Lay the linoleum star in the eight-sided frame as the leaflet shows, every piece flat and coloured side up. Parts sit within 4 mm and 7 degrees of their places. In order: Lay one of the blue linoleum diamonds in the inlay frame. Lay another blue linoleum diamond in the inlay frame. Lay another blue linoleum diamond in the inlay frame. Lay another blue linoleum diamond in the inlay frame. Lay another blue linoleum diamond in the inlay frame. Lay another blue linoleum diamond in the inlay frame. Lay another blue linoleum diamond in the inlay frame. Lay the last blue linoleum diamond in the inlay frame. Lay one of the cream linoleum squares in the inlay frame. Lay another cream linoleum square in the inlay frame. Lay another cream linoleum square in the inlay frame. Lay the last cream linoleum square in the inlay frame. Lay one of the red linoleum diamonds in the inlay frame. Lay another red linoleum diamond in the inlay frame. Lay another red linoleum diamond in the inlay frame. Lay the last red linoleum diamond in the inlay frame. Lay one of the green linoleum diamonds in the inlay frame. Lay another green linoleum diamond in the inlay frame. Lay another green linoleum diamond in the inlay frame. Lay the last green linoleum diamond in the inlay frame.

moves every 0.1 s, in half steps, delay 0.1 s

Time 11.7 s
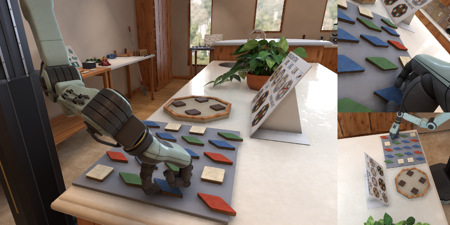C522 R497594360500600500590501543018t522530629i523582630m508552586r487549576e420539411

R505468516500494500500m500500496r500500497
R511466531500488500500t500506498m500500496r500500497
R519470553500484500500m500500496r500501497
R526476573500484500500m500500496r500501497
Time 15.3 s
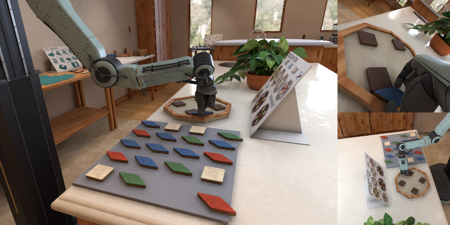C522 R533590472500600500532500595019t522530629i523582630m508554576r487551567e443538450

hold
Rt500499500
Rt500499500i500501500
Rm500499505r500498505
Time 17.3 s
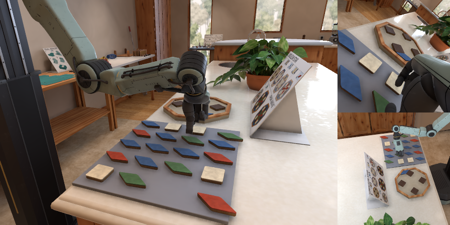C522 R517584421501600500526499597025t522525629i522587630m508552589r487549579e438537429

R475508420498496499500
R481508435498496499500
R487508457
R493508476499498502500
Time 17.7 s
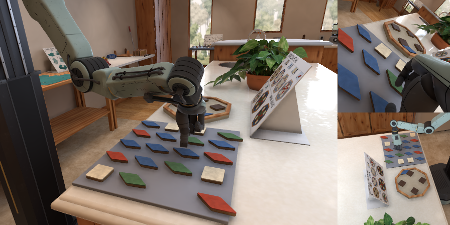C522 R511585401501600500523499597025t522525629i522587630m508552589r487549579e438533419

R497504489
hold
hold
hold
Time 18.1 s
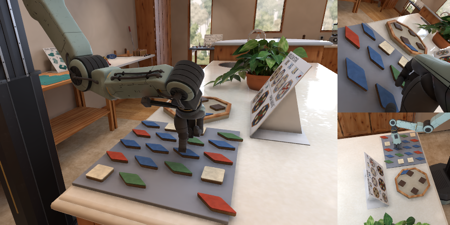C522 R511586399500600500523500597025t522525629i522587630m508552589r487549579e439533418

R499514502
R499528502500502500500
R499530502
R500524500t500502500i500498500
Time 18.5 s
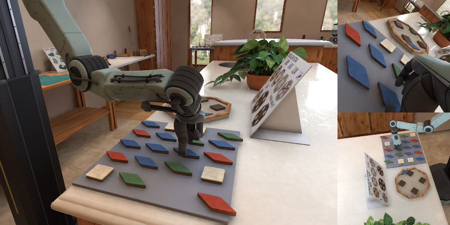C522 R510590400500600500523500597025t522525629i522587630m508552590r487549579e438533418

R500518500
R500512500t500504499i500496499m500500497r500500498
R500506500t500500499i500499500m500501500r500500501
Rt500502499i500498499m500500499r500500499
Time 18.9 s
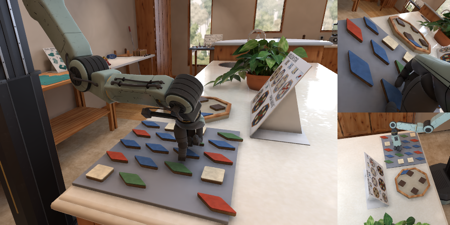C522 R510594400500600500523500597021t522528628i523584630m508552588r487549578e438533418

Rt500500501i500501501m500500502r500500501
Rt500502501i500497501
Rt500504501i500496501
Rt500505500i501495500
Rt500501499i500499499
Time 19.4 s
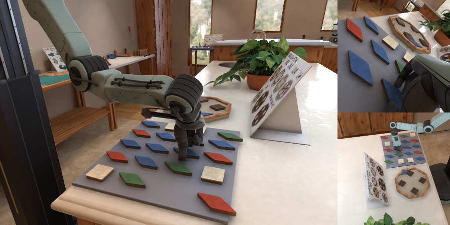C522 R510594399500600500523500597019t522529629i523582631m508552590r487549579e438533418

Rt501503498i501497498m500500498r500500499
Ri501496498m500499496r500500496
R500494500
R499482502500502500500t500504499i500495499m500500496r500500496
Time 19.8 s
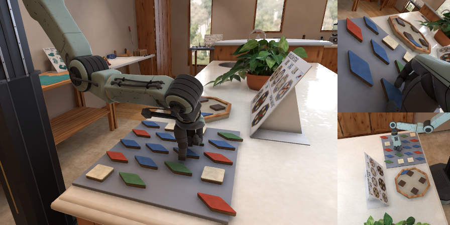C522 R510593399500600500523500597018t523530629i523582631m508552586r487549576e438533418

R499472511500506500500m500500496r500500497
R498466524500510500500t500506498i501494498m500500496r500500497
R497468544500516500500i501493497m500500496r500501497
R493474567499520502500
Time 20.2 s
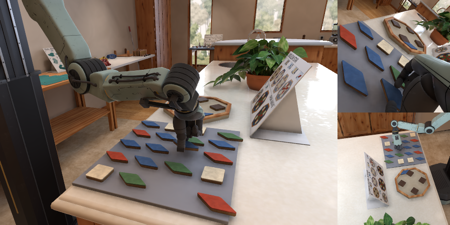C522 R510587403501600500529500596018t522530629i523582631m508552582r487549573e436535420

R491482584500522500500t500507498m500500496r500501497
R490490597500522500500
R490496602502522501500m500501497r500501497
R490498602502522501500
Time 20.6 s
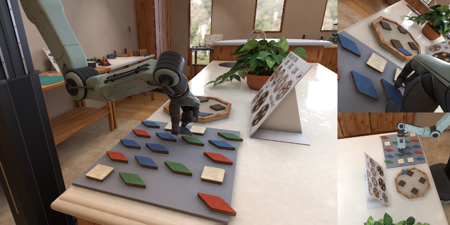C522 R508584425500600499547501588018t522530629i523582631m508552578r487550569e425546435

R490500602503522499500
R490502602501522498500m500501499r500501499
R489502601500522500500
R490500602503522499500
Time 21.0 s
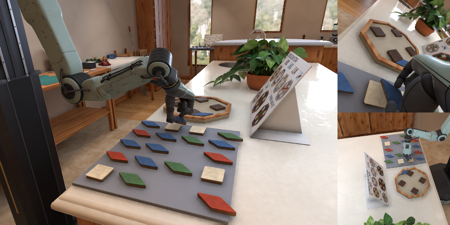C522 R506584448500600499562501579019t522530629i523582631m508554576r487551568e413552447

R490500602503520499500
R489500601500520500500
R491500600501522498500
R490500602503522499500
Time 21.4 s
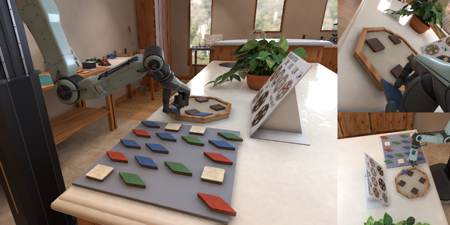C522 R504584471500600499574501567019t522530629i523582631m508554576r487552568e404554454

R489502601503522499500
R490502602501522498500
R491506593500522500500
R493508580501522498500
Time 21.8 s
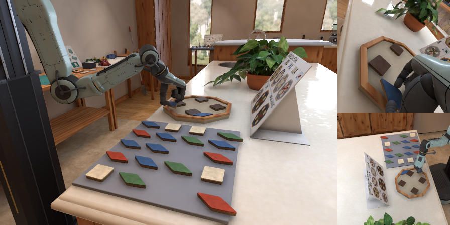C522 R501584490500600499583501555019t522530629i523582631m508554576r487552568e400555457

R494510561501518498500
R496508537503514499500
R498506520503508499500
hold
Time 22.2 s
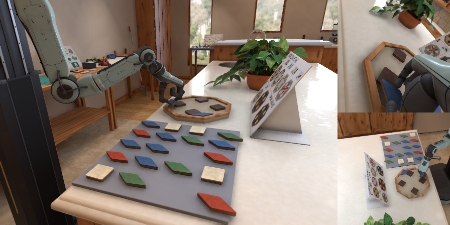C522 R500586502500600500590500544019t522530629i523582631m508554576r487552568e398555460

hold
hold
hold
R499506497
R497512496500502500500
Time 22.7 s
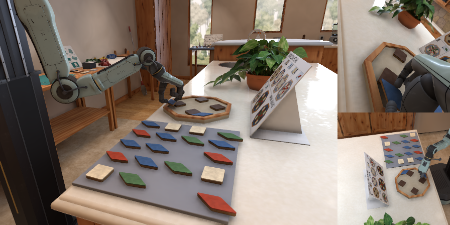C522 R500586502500600500590500544019t522530629i523582631m508554576r487552568e397555459

R499514497
R500512500
R499510502
R499508502t500505498i501495498
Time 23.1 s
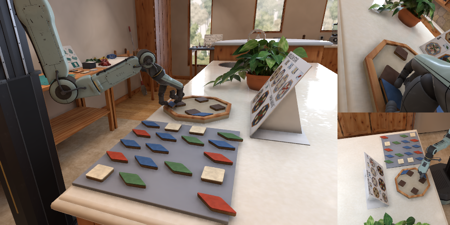C522 R500589502500600500590500543019t522530629i523582631m508554576r487552568e396556459

R499506502t500502499i500498499
Rt500499500i500501500
hold
Rt500498500i500501500
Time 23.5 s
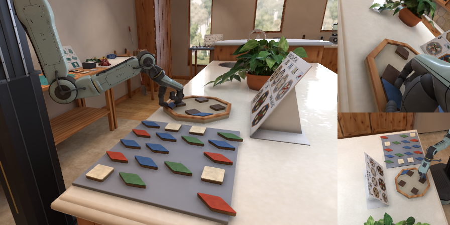C522 R500590502500600500590500543019t522529629i523582631m508554576r487552568e396556459

Rt500498500i500502500
hold
hold
R500498500
R501492498
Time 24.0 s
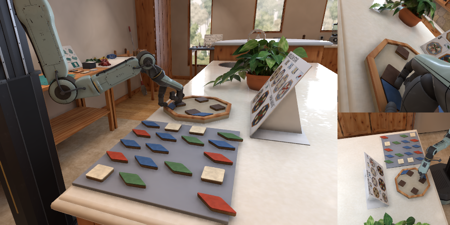C522 R500590502500600500590500543022t522527629i523584631m508554576r487552568e396556459

R500484496t500499500i499502500m500499504r500498504
R492478485499498502500t500498500i499503500m500500507r500497507
R487476470m500500507r500497508
R478482447500498500500m500500507r500499507
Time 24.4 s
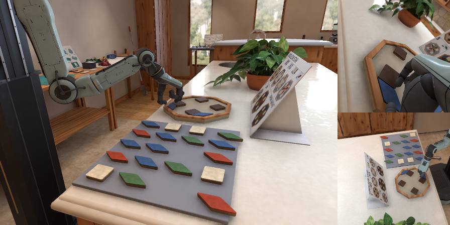C522 R499587500500600500590501544025t522526629i522586631m508553581r487549573e396556459

R470486429500498500500m500499506r500500505
R464490415500498500500m500499505
R462494407500498500500r500500502
R458498405499496502500m500500502
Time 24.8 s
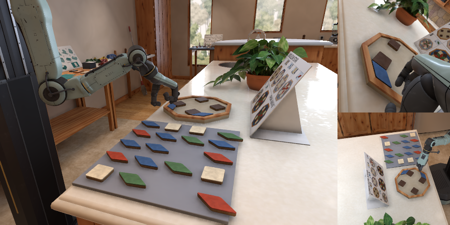C522 R492584483500600500589500545025t522525629i522587631m508552588r487549579e389556456

R458502405
R461502404499498502500
R461502404499498502500
R459500403497498501500
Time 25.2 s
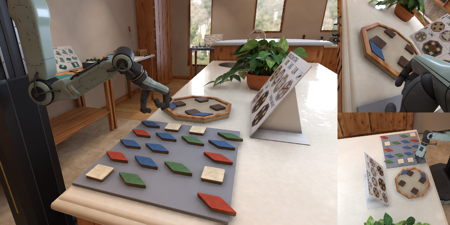C522 R483583462500600501588499547025t522525629i522587631m508552590r487548580e380556457

R459500403497496501500
R462500402
R462502402499498502500
R462504402499498502500
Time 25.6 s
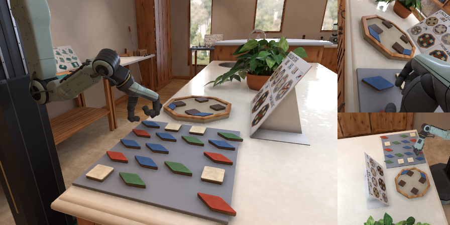C522 R473584438501600501587499549025t522525629i522587631m508552590r487548580e380556460

R461506404498498504500
R466508416498496504500
R472508430
R480510453
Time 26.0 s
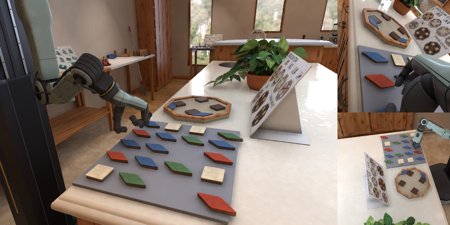C522 R466585420501600501586499551025t522525629i522587631m508552590r487548580e385556457

R490508472
R496504486499498502500
hold
hold
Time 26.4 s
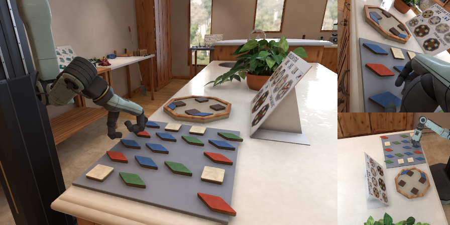C522 R464586416500600500585500552025t522525629i522587631m508552590r487548580e386556455

hold
R502516501498500499500
R504530500
R502530501
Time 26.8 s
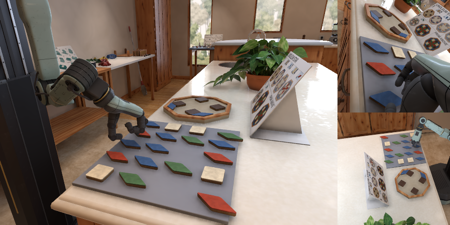C522 R464589416500600500585500552025t522525629i522587631m508552590r487548580e385556456

R500524500t500502500i500498500
R500518500t500502499i500498499m500500499
R500512500t501505499i501496499m500500497r500500497
R500506500t500500499i500499500m501500500r500500501
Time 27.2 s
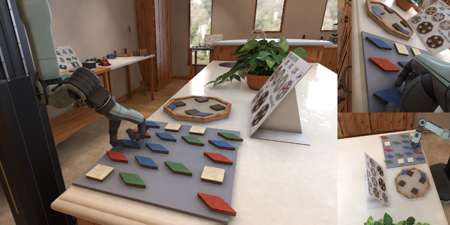C522 R464594416500600500585500552022t522528628i522585630m508552589r487548579e385556457

Rt500501500i500498500m500500499r500500499
Rt500499501m500500502r500500502
Rt500503500i501496500
Rt500504500i501496500
Rt500505500i501496501
Rt500501499i500499499m500500499r500500499
Rt500503498i500497498m500500497r500500497
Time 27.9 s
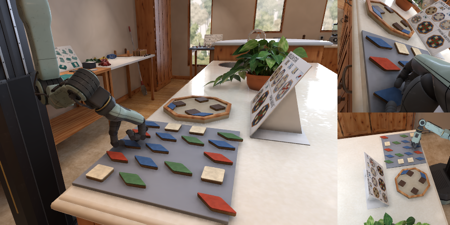C522 R464594416500600500585500552019t522529629i523582631m508552590r487548580e385556457

R500500500m500499496r500500496
R502488501t500504499i500496499m500500496
R503476504t500504499i501495499m500500496r500500496
R508470514t500505499i501494499m500500496
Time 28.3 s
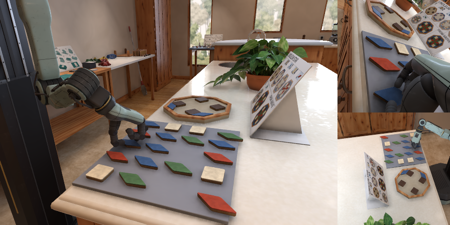C522 R465592416500600500585500552018t522530629i523582630m508552585r487548576e385556457

R520468527500502500500i501493498m500500496r500500497
R533470545t501506498m500500496r500501497
R545476561500502500500
R551486573500504500500m500500496r500501497
